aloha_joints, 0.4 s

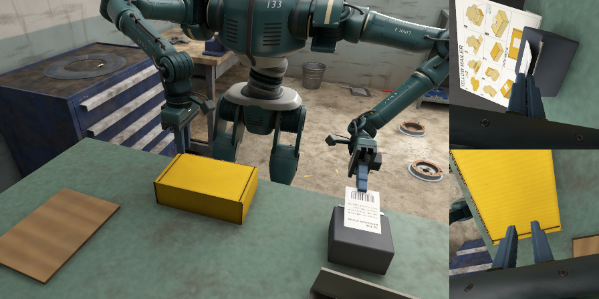R joints 103 18 -115 87 103 -70 -27, 487 -62 162, 1 0 -100, 100 2 1, 20. L joints 59 83 -118 121 -52 -60 42, 416 383 102, 96 8 -26, -26 -2 -97, 0. Torso joints 455. Base. Camera 1074 291 592, -78 -31 -55, -37 93 0
[1.030, 1.448, -2.051, 2.120, -0.901, -1.045, 0.734, 0.00, 1.793, 0.315, -2.007, 1.523, 1.806, -1.224, -0.474, 0.18, 0.455, 0.000, 0.000, 0.000]

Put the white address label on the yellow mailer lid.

[1.048, 1.514, -2.005, 2.336, -0.805, -1.102, 0.556, 0.00, 1.792, 0.314, -2.007, 1.520, 1.806, -1.224, -0.476, 0.18, 0.455, 0.000, 0.000, 0.000]
